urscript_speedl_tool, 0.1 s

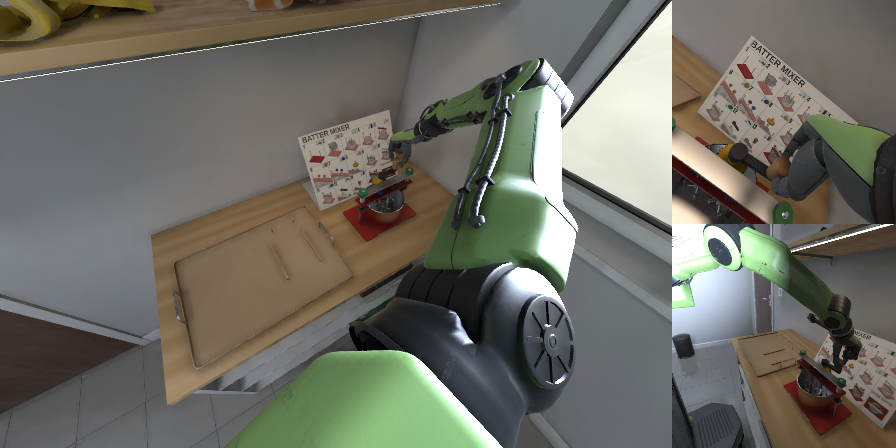R 218 502 667, 2 100 -1, -58 2 81, 16, tips 14 25 124, 15 67 125, 7 45 70, -10 41 62. Base. Head -41 53. Camera 725, 0 80 61, 100 0 0

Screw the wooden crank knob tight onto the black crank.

speedl(in_tool([0.000, 0.000, 0.000, 0.00, 0.00, 0.00]), a=5)
rq_move(208)
set_thumb([-0.054, 0.017, 0.000])
set_index([0.051, -0.013, 0.000])
set_middle([0.000, 0.000, 0.000])
set_ring([0.000, 0.000, 0.000])
set_base([0.000, 0.000, 0.00])
set_head([0.00, 0.00])
